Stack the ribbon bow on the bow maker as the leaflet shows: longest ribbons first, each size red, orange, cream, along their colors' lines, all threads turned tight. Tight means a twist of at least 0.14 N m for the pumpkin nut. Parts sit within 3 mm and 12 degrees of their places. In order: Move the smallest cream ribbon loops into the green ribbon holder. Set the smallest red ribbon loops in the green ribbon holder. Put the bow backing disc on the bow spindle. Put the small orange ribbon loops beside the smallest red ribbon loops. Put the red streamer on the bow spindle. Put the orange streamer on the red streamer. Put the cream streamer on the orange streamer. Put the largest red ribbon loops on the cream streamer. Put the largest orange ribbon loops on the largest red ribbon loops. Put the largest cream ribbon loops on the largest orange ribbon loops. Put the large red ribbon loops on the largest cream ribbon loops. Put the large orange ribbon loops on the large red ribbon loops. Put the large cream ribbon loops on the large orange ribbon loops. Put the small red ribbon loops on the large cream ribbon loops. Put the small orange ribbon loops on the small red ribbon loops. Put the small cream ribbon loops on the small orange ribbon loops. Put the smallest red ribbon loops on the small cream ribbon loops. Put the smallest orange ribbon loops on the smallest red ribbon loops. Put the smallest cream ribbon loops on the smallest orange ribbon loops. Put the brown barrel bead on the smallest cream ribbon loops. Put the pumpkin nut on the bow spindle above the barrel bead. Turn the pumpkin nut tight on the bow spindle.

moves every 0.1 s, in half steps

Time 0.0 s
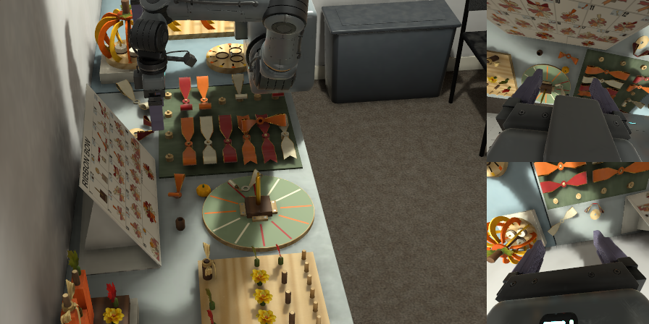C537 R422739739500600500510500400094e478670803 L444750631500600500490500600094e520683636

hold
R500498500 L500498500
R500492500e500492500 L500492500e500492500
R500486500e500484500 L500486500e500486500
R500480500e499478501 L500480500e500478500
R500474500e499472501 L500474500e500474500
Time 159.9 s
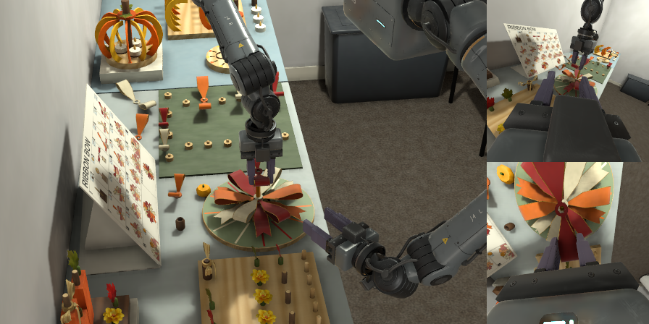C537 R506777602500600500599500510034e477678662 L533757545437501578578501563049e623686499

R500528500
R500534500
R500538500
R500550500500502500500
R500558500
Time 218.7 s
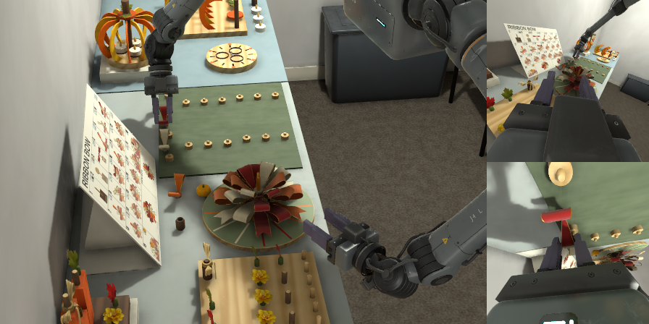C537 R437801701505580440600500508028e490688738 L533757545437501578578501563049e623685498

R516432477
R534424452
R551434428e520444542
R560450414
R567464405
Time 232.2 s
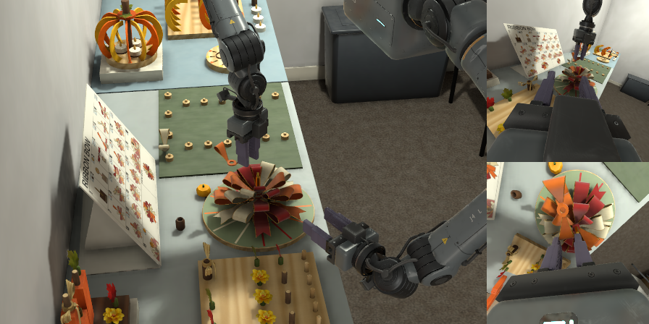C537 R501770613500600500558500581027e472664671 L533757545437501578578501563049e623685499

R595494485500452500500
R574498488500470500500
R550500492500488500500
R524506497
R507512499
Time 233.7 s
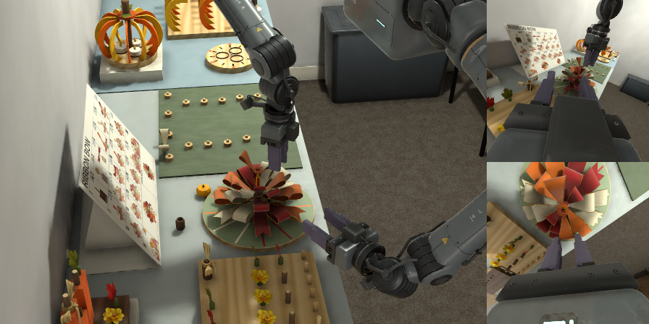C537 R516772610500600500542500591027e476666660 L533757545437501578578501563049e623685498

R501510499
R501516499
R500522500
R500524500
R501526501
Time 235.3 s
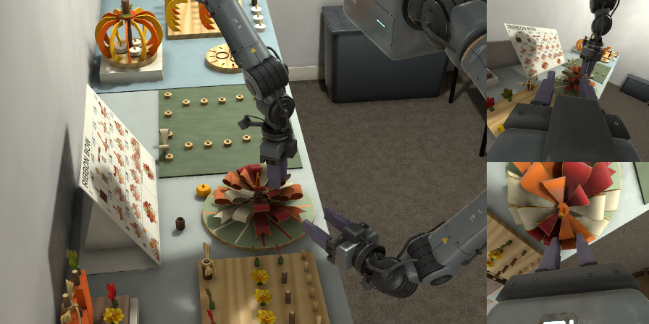C537 R516785611503600498538500592039e477675661 L533757545437501578578501563049e623685498

hold
R500496500
R499476501e496478501
R493458507500498500500e491464508
R466458534500490500500e480460543
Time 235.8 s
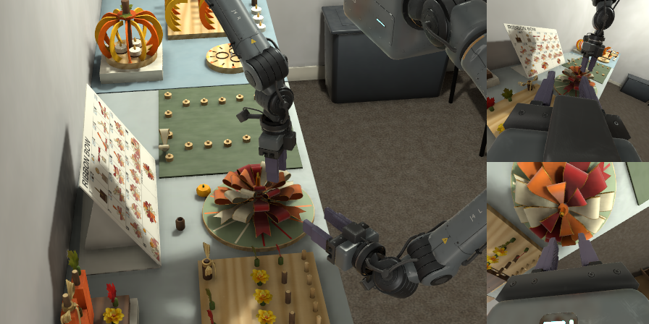C537 R515779612503600498536500593040e476671662 L533757545437501578578501563049e623685498

R440468564500480500500e473454574
R425482581500462500500
R422494581500444500500
R422498581501438501500e488486599
R422500581501436501500e495506609
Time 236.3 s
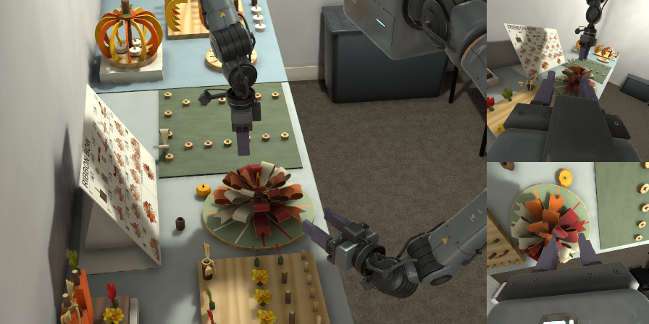C537 R494775634503600500492500600040e470661686 L533757545437501578578501563049e623685498

R422502584500436500500e505514611
R421500582500434500500e510506602
R423500582500434503500e515500593
R423502582500436503500e518496581
R422500584499436501500e523498577
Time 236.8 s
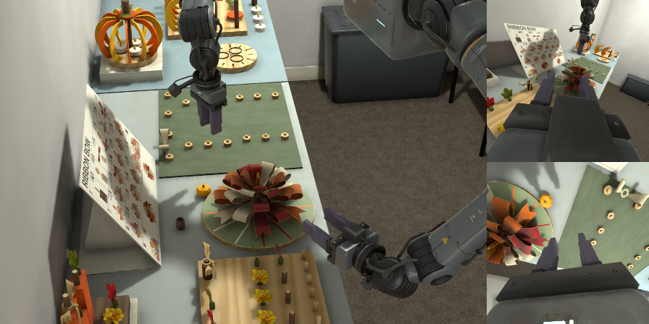C537 R472775658502600501435500576040e473662714 L533757545437501578578501563049e623685498

R419500581499434501500e524498570
R422502581500434500500e526508563
R422502578499436501500e524506552
R424516579499436501500e518510537
R426530577500436503500e511512520
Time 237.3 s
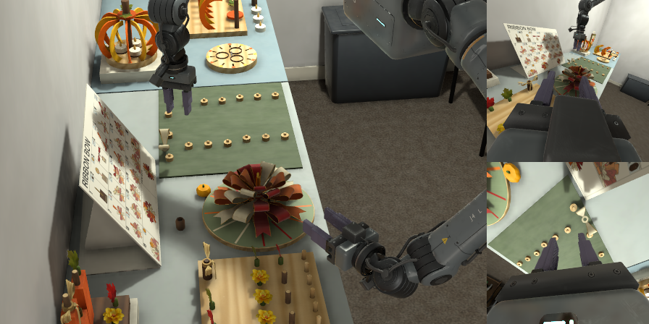C537 R450778680501600501403500525040e479664730 L533757545437501578578501563049e623685499

R435548568499442501500e504524504
R443562559500450500500e503540497
R460558542500468500500e498538489
R478542523500486500500e498520486
R487520509
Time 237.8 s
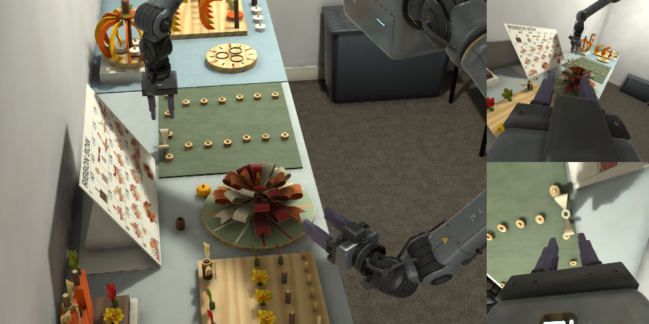C537 R438791692501600500400501493040e480671729 L533757545437501578578501563049e623685499

hold
hold
hold
hold
R500500500
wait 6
R501516510499498501500
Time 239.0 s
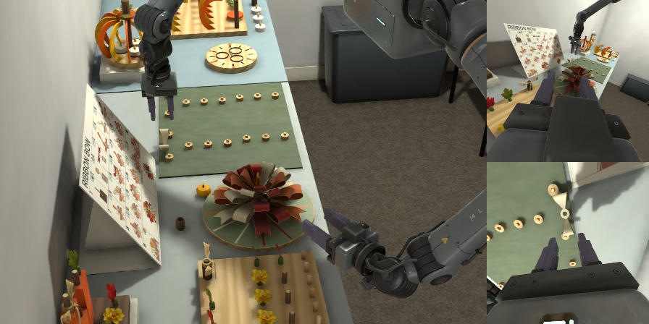C537 R438792693500600500400500493040e480672728 L533757545437501578578501563049e623685499

R499534520499496501500
R499542523
R498542513499498501500
R498536507
R500528503
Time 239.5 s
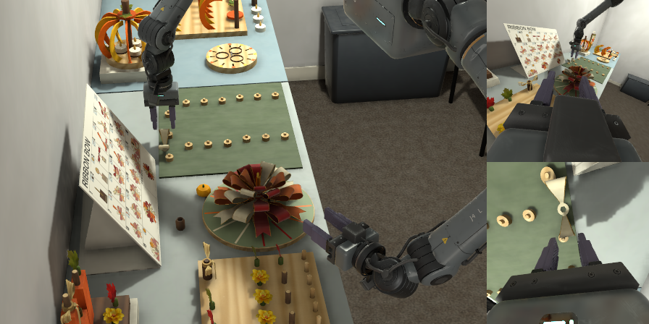C537 R438802697500600499400500491040e480678727 L533757545437501578578501563049e623685499

R499516499
hold
hold
hold
R500500500500500500493
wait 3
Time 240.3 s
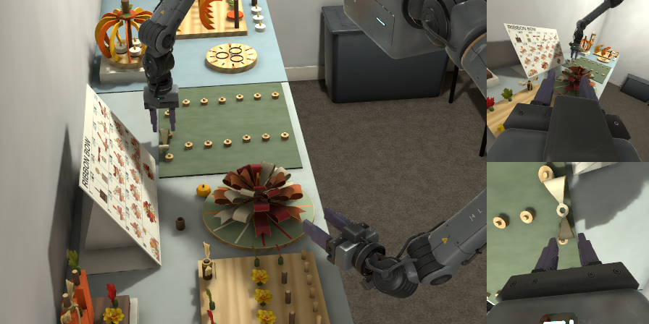C537 R438804697499600499400499491035e480679725 L533757545437501578578501563049e623685499

R500500500500500500493
hold
R500500500500500500493
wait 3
R500500500500500500493
hold
hold
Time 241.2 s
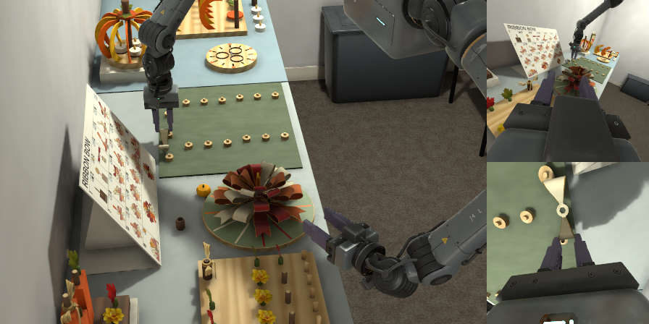C537 R438804697499600499400499491027e480679725 L533757545437501578578501563049e623685499

R501476499
R506450495
R522430480500506500500
R544424459501512499500
R564434440501522499500
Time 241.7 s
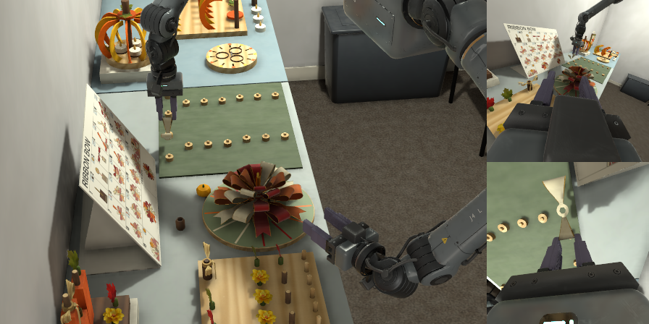C537 R443790692499600500400499496027e482671732 L533757545437501578578501563049e623685499

R576448426500532500500
R584462420500536500500
R586470417500538497500e485498475
R588474418500538497500e480500464
R588472418500538500500
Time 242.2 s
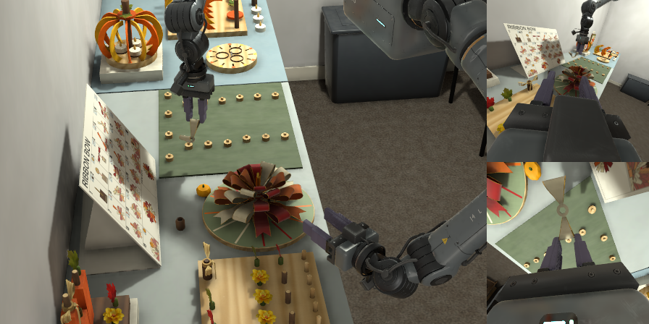C537 R464780672499600500403499526027e480669730 L533757545437501578578501563049e623685499

R588472418500538500500
R586474417499538499500
R586476417499538499500
R588478418501538499500e474512410
R586482417501538499500e476506392
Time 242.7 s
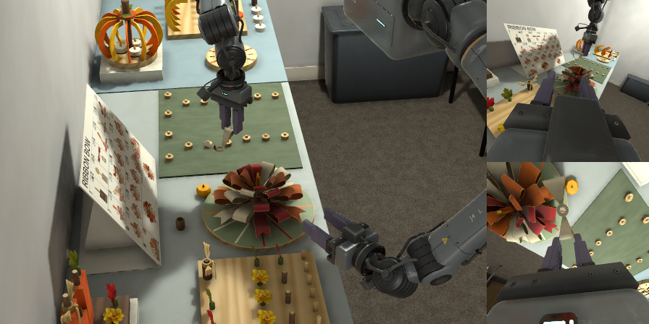C537 R491772647499600500421499561027e473673711 L533757545437501578578501563049e623685499

R586486417500538500500e482496378
R586492420500534500500e489484368
R579496424500528500500e502492373
R562498440500518500500e508506408
R542502460499508499500e509496437
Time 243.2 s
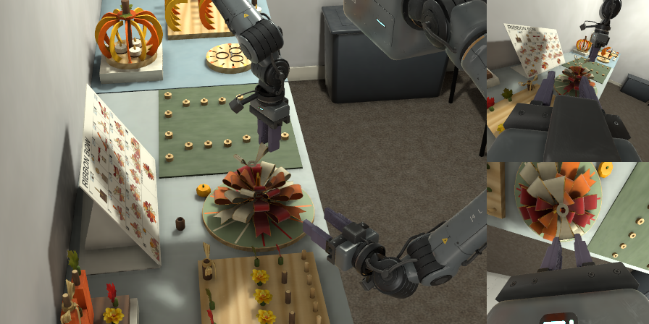C537 R511769627499600500440499580027e472672678 L533757545437501578578501563049e623685499

R522506482e506488465
R504510496e503490483
R499512501
R500508500
R500504500
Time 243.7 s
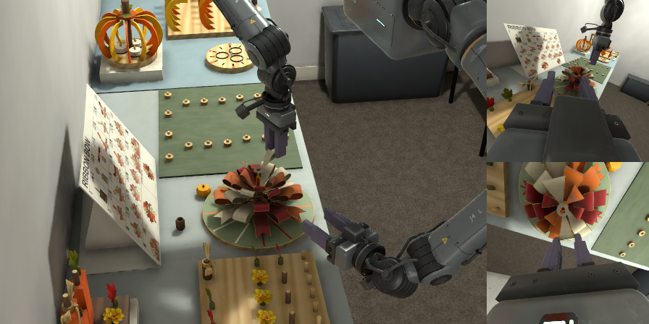C537 R515772623500600500441500581027e472670673 L533757545437501578578501563049e623685499

hold
hold
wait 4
R499502499
R497506497
R499516499
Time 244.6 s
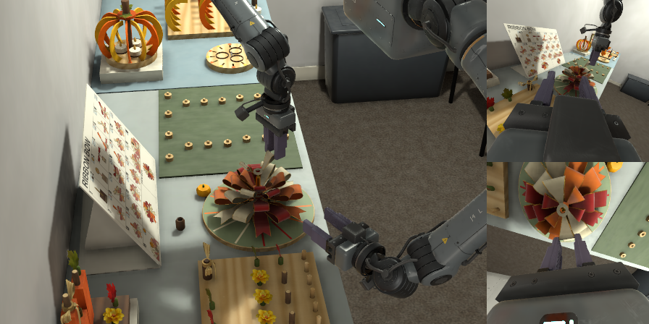C537 R515773623500600500441500581027e472671673 L533757545437501578578501563049e623685499

R500526500500502500500
R500534500
R500536500
R500534500
R500530500500502500500
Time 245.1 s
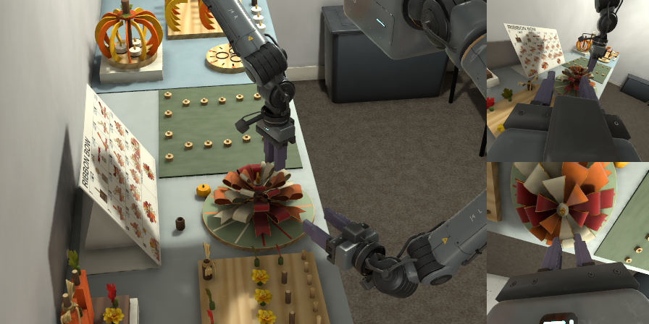C537 R515782623500600500442500582027e474677673 L533757545437501578578501563049e623685499

R499518499
R500506500
hold
hold
R500500500500500500510
R500500500500500500509
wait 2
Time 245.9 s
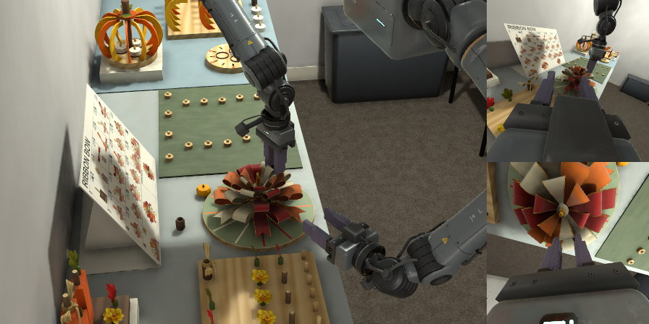C537 R515784623500600500443500582030e474679673 L533757545437501578578501563049e623685499

hold
hold
R500496500
R499476499
R487456495
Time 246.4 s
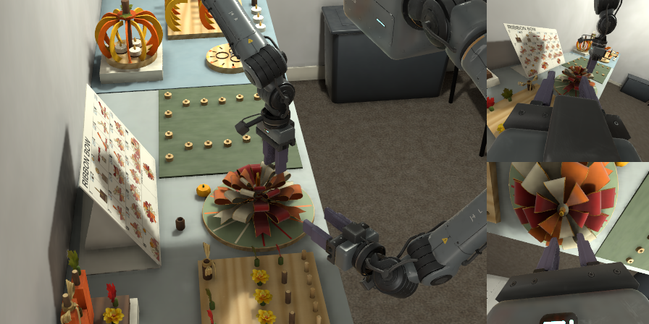C537 R515782623500600500443500582036e474677673 L533757545437501578578501563049e623685499

R451458483500502500500
R415470470500506500500e493462510
R394482462500510500500e494466505
R387492458500514500500
R384500458500514500500
